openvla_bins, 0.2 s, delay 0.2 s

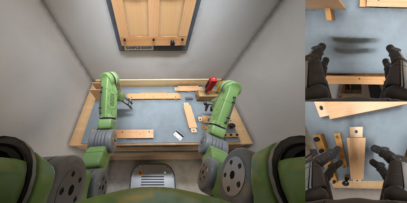R 394 91 772, 0 62 78, 6 -78 62, 65, tips 18 -40 146, 18 40 146, -18 40 146, -18 -40 146. L -225 26 804, 0 56 83, 100 0 0, 126, tips 18 74 147, 18 -74 147, -18 -74 147, -18 74 147. Base. Head 0 56. Camera 783, 0 -56 -83

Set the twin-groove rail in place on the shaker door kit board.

128 128 128 128 128 128 132 128 128 128 128 128 128 128 128 128 128 128 128 128 128 128 128 128 128 255 128 128 128 128 128 128 128 128 128 128 128 128 128 128 128 128 128
